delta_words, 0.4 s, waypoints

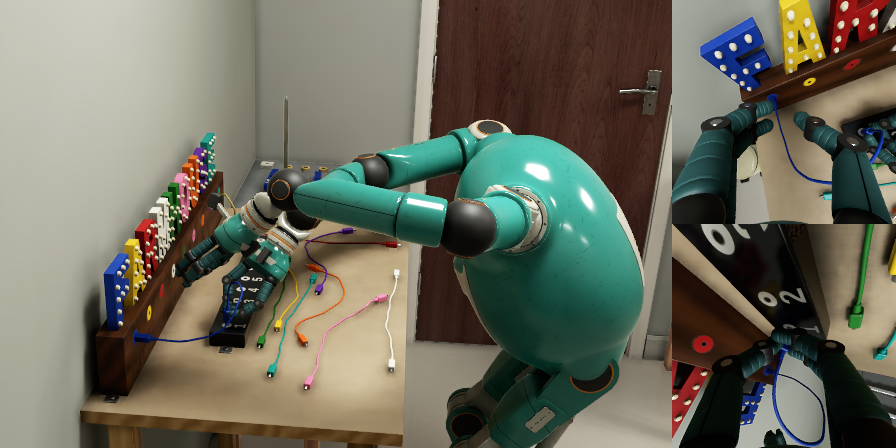R -176 834 1552, -57 70 -43, 80 36 -48, 0, tips 0 -9 145, 12 -5 141, -12 11 146. L -229 699 1424, -71 70 5, 37 32 87, 22, tips 0 20 145, 12 -19 147, -12 -19 146. Base. Camera 1744, 1 39 92, 100 -3 0

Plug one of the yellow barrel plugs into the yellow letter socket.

R down 5 tipaway 0t500525486i500490494m500467480 L right 9 up 1 away 6 tipaway 0 open 1t500500500i500500500m500500500 B500500500
